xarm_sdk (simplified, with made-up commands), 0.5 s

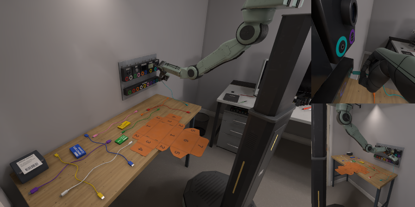R 875 -12 181, 44 11 -89, 25 -97 0, 0, tips 23 49 130, 26 63 132, 8 55 75, -13 52 67. Base. Camera -364 879 689, 74 -50 -45, -56 -83 0
arm.set_servo_cartesian([875.4, -11.6, 181.1, -180.0, -26.9, 14.5])
arm.set_gripper_position(0)
arm.move_thumb(23.0, 48.5, 130.2)
arm.move_index(25.9, 62.6, 132.1)
arm.move_middle(8.2, 54.7, 74.9)
arm.move_ring(-13.5, 51.6, 67.3)
base.move(0.0, 0.0, 0.0)

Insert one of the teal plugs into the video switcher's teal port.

arm.set_servo_cartesian([885.1, 0.5, 177.9, -180.0, -27.0, 14.6])
arm.move_thumb(26.9, 75.7, 110.0)
arm.move_index(31.5, 36.7, 110.6)
arm.move_middle(8.2, 53.7, 75.9)
arm.move_ring(-13.5, 51.5, 67.5)
base.move(-0.2, 0.0, 0.0)
